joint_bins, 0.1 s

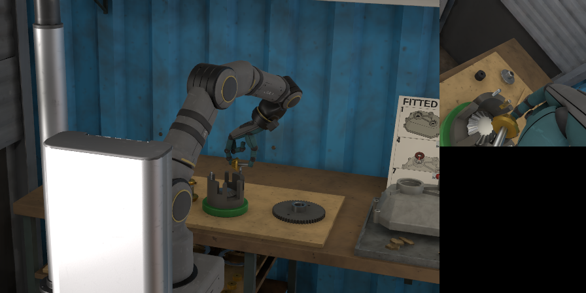R joints 16 34 -1 76 36 84 -115, 503 -31 145, 0 0 -100, 0 100 0, 25, tips 13 13 104, 13 64 105, 6 37 54. Torso joints 535. Base. Camera -1179 -529 760, 90 30 -31, 32 -95 2

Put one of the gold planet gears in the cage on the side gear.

129 129 129 131 131 125 126 31 128 128 128 128 128 128 128 128 128 128 128 128 128
